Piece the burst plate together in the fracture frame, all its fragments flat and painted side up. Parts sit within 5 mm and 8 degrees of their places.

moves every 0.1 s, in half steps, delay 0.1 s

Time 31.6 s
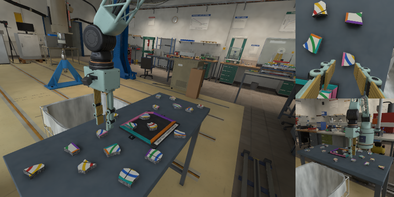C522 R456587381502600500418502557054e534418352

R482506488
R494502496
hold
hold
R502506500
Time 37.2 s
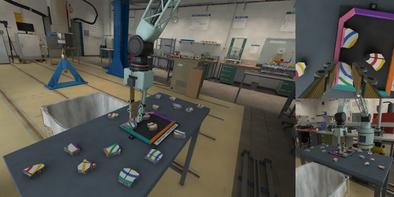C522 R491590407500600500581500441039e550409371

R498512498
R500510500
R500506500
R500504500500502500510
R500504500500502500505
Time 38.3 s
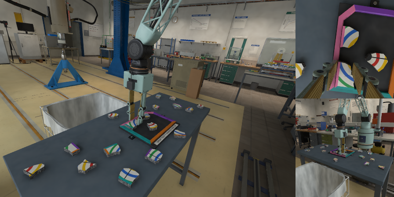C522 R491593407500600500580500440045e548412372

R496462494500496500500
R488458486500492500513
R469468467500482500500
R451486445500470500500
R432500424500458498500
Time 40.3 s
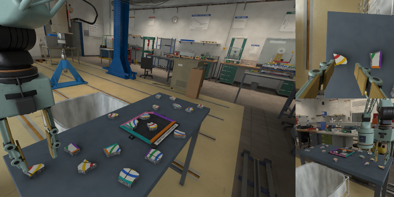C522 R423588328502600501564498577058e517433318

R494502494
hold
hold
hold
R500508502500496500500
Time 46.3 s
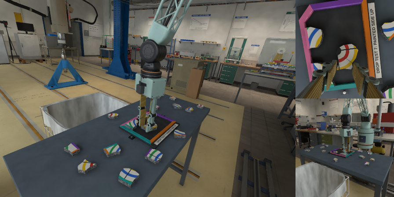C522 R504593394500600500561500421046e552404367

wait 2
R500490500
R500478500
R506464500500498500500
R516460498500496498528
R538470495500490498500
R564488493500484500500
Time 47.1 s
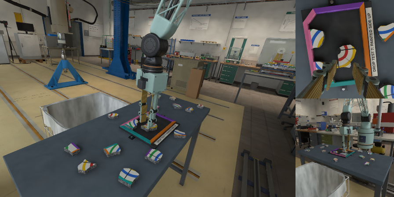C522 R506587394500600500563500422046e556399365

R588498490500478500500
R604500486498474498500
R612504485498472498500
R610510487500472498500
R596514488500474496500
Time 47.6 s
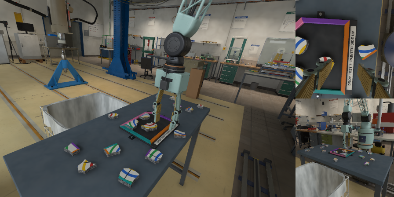C522 R529585391499600500577501437074e566391367

R574516488498480496500
R548514493498488496500
R526508497
R508504498500498496500
hold
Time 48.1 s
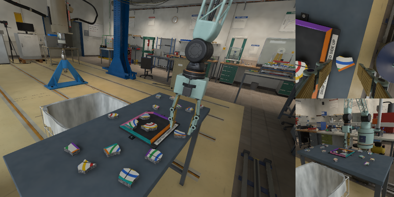C522 R547589389499600500586501450074e571389372

hold
hold
R500506500500494500500
R500512500500490500500
R500520502500490500500
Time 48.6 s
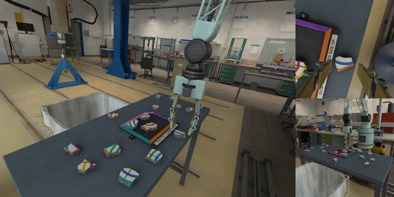C522 R547589389500600500588500452074e570390372

R500524500500494500500
R500522500
R500516500
R500510500
R500506500500500500460
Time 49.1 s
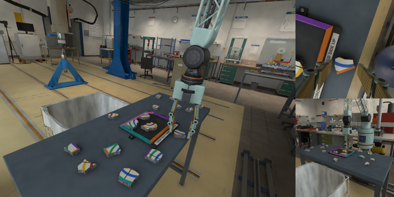C522 R547594389500600500590500456074e566394374

R500502500500498500460
R502500500500500500460
R500500500500500500460
R500500500500500500460
R500500500500500500490
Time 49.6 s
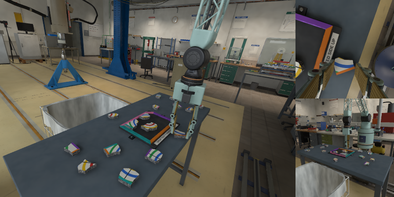C522 R547595389500600500590500456059e566395375

R500500500500500500490
R500494500500500500490
R500482500
R500464500
R496452500500496500500
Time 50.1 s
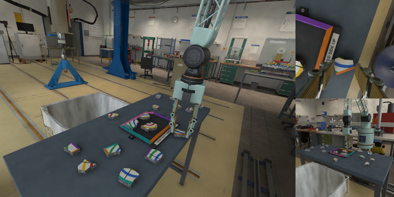C522 R547593389500600500590500456059e567394374

R486458498500486500500
R470472499500474500500
R448488499500456500500
R430498500500440500500
R418504500500430500500
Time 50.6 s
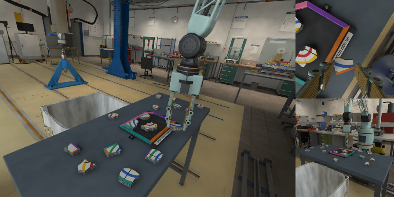C522 R539585388500600500598500481059e570388368

R414506500500426502500
R424506500500434504500
R438510499500446504500
R460506499500466504500
R480502498500484504500
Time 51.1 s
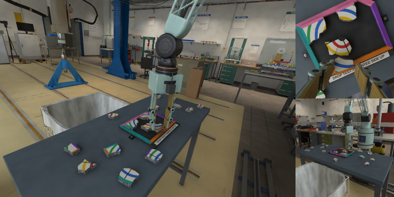C522 R519587388502600500592498539059e560394364

R496500500500494504500
hold
hold
hold
R498502500
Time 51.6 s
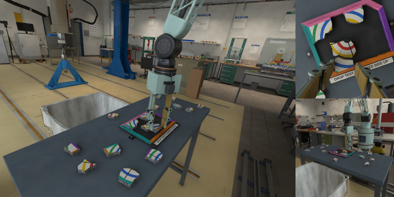C522 R518588388500600500590500543059e559395364

R498508500
R500512500
R500512500
R498512502
R498512502
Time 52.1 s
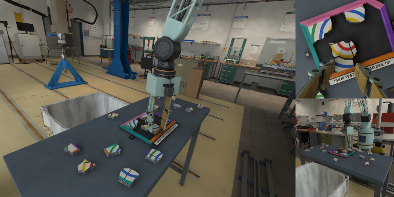C522 R518590388500600500590500543059e558397365

R498512502
R500510500
R500506500
R500504500500500500510
R500502500500500500506
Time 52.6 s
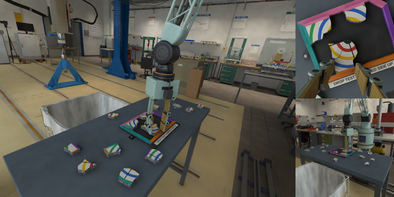C522 R518593389500600500590500543059e556399366

hold
hold
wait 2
R500490500
R500478500
R496464496
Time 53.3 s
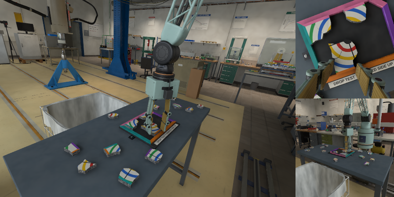C522 R517593389500600500590500543065e556399366

R488458490500498500504
R467468477500494500500
R447488463500492500500
R427500448500488498500
R415500438500486500500
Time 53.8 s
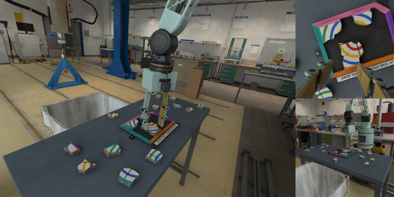C522 R511585384500600500589500546069e557394359

R408500432500486500500
R406504434500486502500
R406506434498484502500
R411510436498484502500
R421516444498486504500
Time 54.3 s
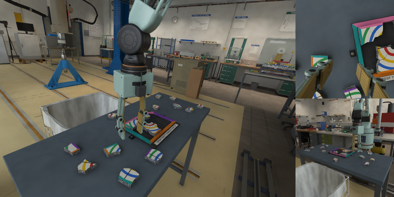C522 R487585367502600501582498558069e544401345

R437516453498490504500
R461512471498494504500
R480508486
R494504496
hold
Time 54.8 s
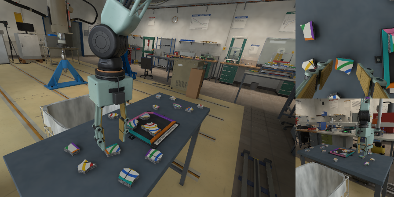C522 R473588356502600501576498564069e537407337

hold
hold
R502506500
R502514500
R502520500
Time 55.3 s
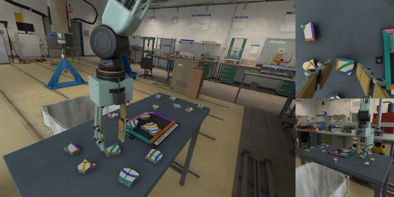C522 R473589356500600500577500564069e537407338

R502524500
R502520500
R500516500
R500510500
R500506500500500502460
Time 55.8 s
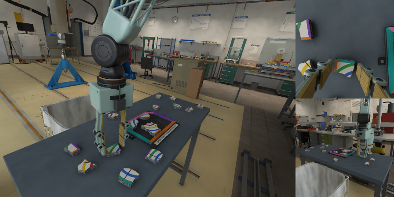C522 R473594356501600500577500564069e534411339

R500502500500500502460
R500500500500500500460
R500500500500500500460
R500500500500500500490
R500500500500500500490
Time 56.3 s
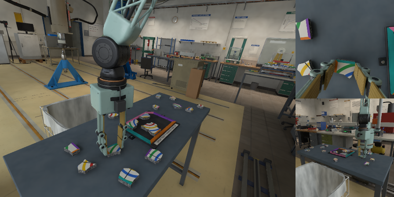C522 R473595356500600500577500564054e534411339

R498500500500500500490
R500494500
R500482500
R500464500
R502450502500496500500
R510456508500484498500
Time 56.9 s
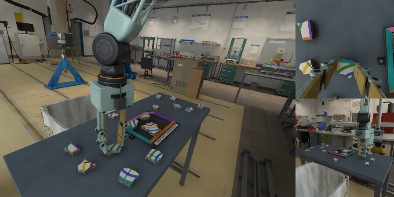C522 R473592356499600500577500564054e536408338

R520472514500470498500
R533488523500450500500
R545494531500434500500
R549500535500430500500
R549500537500430496500
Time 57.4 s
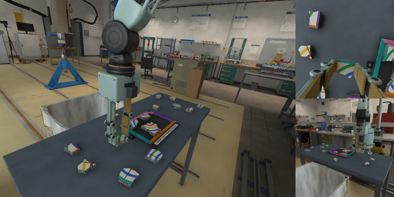C522 R480585361499600500548500588054e542402341

R549498535500428496500
R547498535502426498500
R549498535502426498500
R549500535500428498500
R549502535500428498500
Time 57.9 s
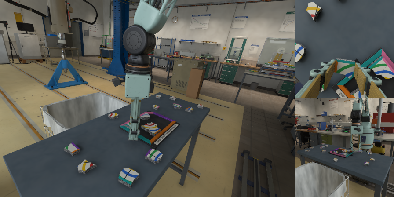C522 R493585370499600500482500598054e548398348

R547504535500428498500
R547504531502432498500
R541508529502438498500
R528506521500456498500
R514504512500478498500
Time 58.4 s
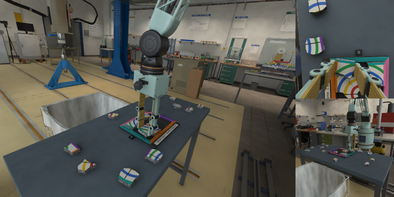C522 R505587379500600500426500568054e553397356

R504500504
R500498500502498500500
hold
hold
R500502500
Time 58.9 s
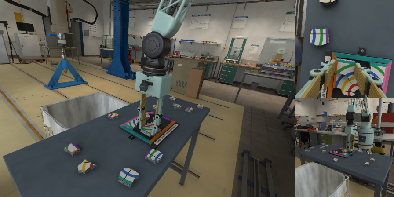C522 R507588381500600500420500560054e553397357

R500506500
R500510500
R500512500
R500514502
R502514502
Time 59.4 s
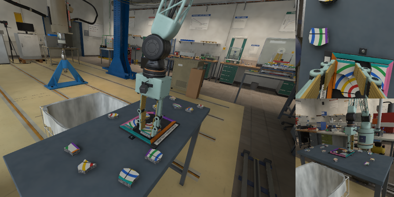C522 R507590381500600500420500560054e552398358

R502512500
R500510500
R500506500
R500504500500500500510
R500500500500500500505
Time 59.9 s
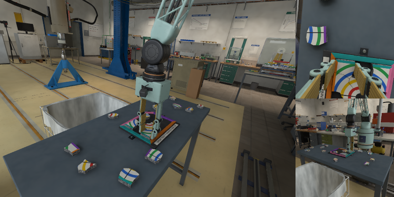C522 R507593381500600500420500560054e550401359

hold
hold
hold
hold
R500490500
R500480498
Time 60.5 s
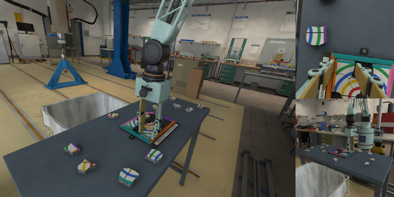C522 R507593381500600500420500560060e550401359

R500464494
R496458486500498500509
R489470462
R481488438500496500500
R474500413500494500500
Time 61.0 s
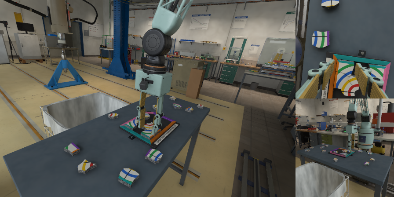C522 R506585377500600500419500559064e554395354

R472500399500494500500
R470500393498494500500
R467502391498494500500
R467506391498494500500
R468510395498494500500
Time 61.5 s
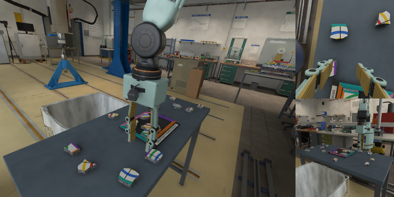C522 R499585351500600501416499555069e548394336

R472516409496494500500
R478516424496496500500
R487512452
R493506476496498502500
R498502494
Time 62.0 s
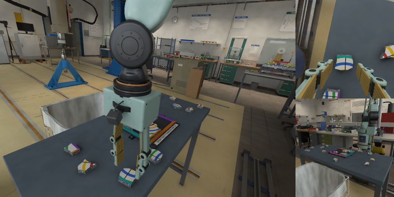C522 R492588329501600502414500551069e541397320

hold
R500502500498500500500
hold
hold
R500504502
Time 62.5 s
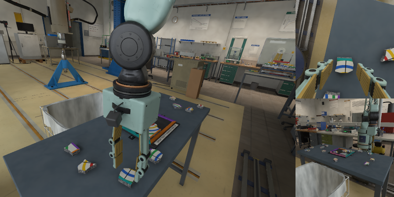C522 R492589328500600500414500551069e541397320

R500512502
R500520500
R500522500
R500520500
R500516500
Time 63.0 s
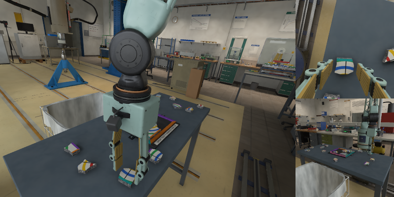C522 R492592328500600500414500551069e539400321

R500510500
hold
R500502500
R500500500500500500460
R500500500500500500460
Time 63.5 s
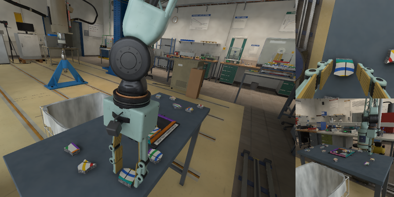C522 R492595328500600500414500551069e538402321

R500500500500500500460
R500500500500500500460
R500500500500500500490
R500500500500500500490
R500500500500500500490
R500492500
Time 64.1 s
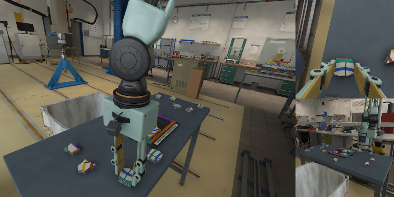C522 R492595328500600500414500551053e538402321

R500482500
R500464502
R500452504
R502456518500502500500
R503472536500504500500
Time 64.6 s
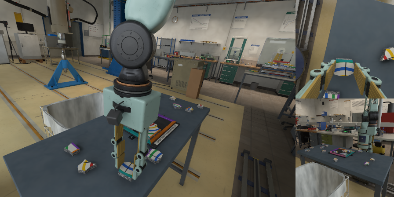C522 R492587329499600500414499551053e542397321

R506490566500506498500
R508498590500508498500
R508500606500510500500
R509498612500510502500
R511498614502510500500
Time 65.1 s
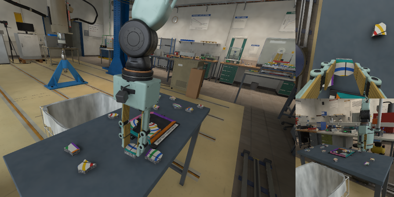C522 R493585350500600499417501557053e546396334

R511500616504510500500
R511502614504510500500
R511504610504510500500
R508506596504508500500
R506508576504506500500
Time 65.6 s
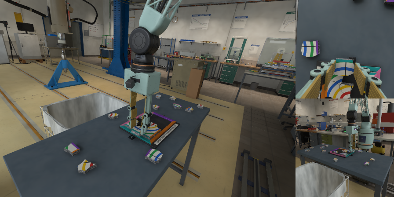C522 R496586380500600498423502564053e550399354

R503506548
R501502524504502502500
R500498506504502500500
R500498500
R500498500502500500500
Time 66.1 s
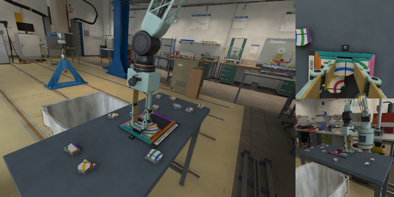C522 R497587390500600500425500566053e551401361

hold
hold
R498502500
R498504500
R498506500
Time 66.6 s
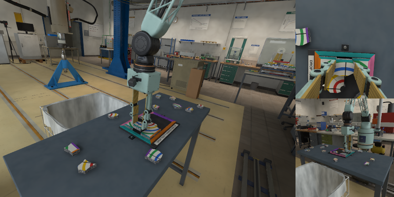C522 R497587390500600500425500566053e551401361

R500506500
R500508500
R500510498
R500512498
R502512500
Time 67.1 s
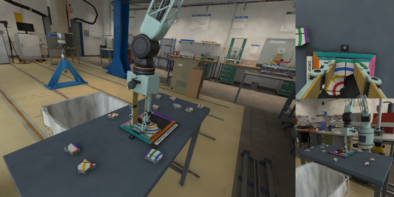C522 R497590390500600500425500566053e550403362

R502508500
R500504500500500500510
R498502500500500500505
hold
R500500500
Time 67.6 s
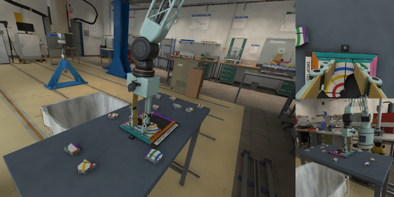C522 R497592390500600500425500566060e549405362

hold
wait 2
R500492500
R500482500
R496470496500504500500
R486464490500508500487
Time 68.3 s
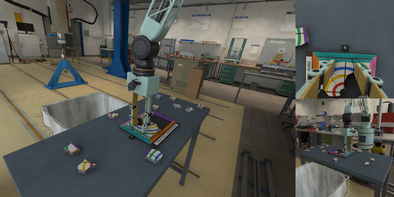C522 R497590390500600500425500566058e550403362

R466474479500522500500
R443490465500538500500
R423502450500552498500
R409502440500560500500
R403500436500564500500
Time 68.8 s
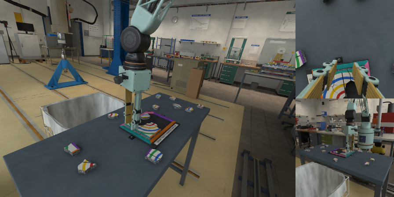C522 R485585382500600500446500584045e546403354

R401500436500568502500
R401500436500568502500
R401502436498566504500
R401508436498566504500
R405512438500564504500
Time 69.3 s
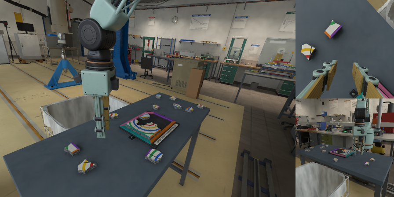C522 R459585365502600500505499600045e534413341

R415516446500556504500
R433516458500544504500
R457512475498530506500
R478508487498514506500
hold
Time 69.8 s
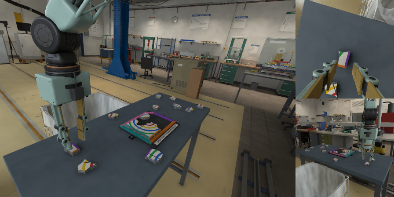C522 R439588352502600500550499587045e524425333

hold
R502500502500500502500
R500498500
hold
R500502500
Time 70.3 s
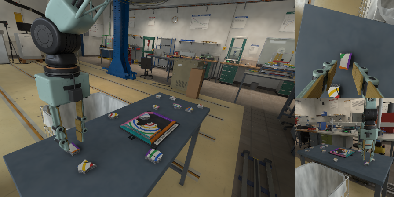C522 R438589351500600500551500586045e524425332

R498508502
R498514504500498500500
R496520504
R498524502500498500500
R498524500
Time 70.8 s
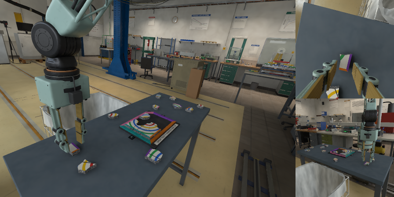C522 R438591352500600500551500586045e523427333

R500518500
R500510500
R500506500500500500460
R500502500500500500460
R502500500500500500460
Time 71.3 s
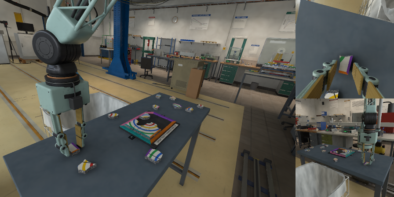C522 R437595352500600500550500587045e521430333

hold
R500500500
R500500500500500500465
hold
hold
